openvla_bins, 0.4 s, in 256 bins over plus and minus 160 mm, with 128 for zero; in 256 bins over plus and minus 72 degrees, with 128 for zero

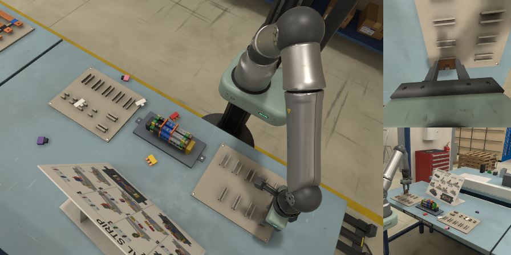R 231 267 791, -12 50 86, 51 -71 48, 41. Base. Camera 840, 12 -50 -86

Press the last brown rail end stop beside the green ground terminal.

130 119 113 128 128 128 71 128 128 128
